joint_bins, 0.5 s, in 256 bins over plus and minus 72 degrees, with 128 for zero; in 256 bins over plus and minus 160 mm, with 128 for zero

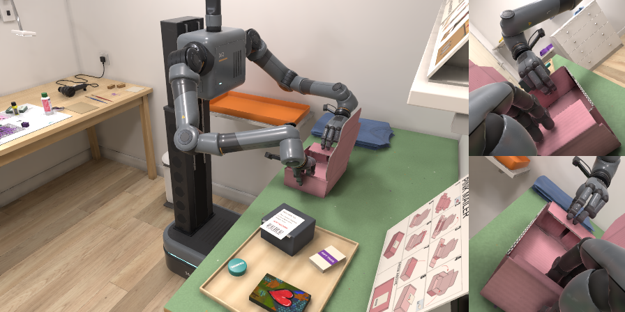R joints 21 34 -17 94 80 -81 -63, 539 -158 45, 2 17 -99, 5 98 17, 6, tips 13 35 124, 25 57 122, 6 58 122, -14 44 57. L joints 26 39 -25 93 96 -69 -64, 545 94 76, 3 -36 -93, -2 93 -36, 44, tips 17 -15 124, 26 -78 125, 6 -74 124, -13 -40 67. Torso joints 676. Base. Camera 905 -1202 741, -47 74 -49, 84 54 1

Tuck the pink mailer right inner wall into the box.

128 125 129 121 132 131 120 0 128 129 127 129 128 128 128 128 128 128 129 128 129 127 128 126 128 128 127 124 128 128 128 128 128 128 128 125 128 128 128 128 128 128 128 128
